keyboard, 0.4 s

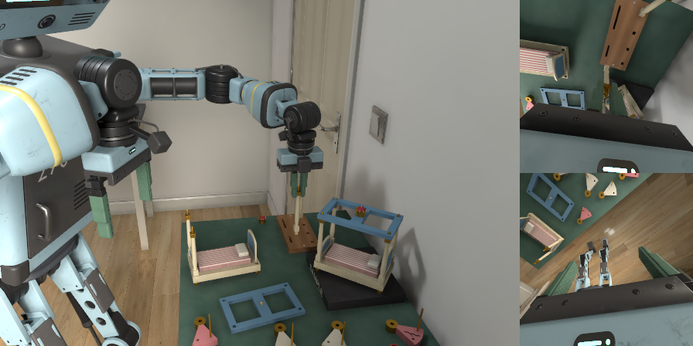R -213 336 568, 0 100 -1, -24 -1 -97, 110. L 106 504 954, 0 100 0, 98 0 22, 12. Base. Camera 1496, 0 43 90, 100 -1 0

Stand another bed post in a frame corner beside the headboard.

L> a50 r6 s76 q3 x5
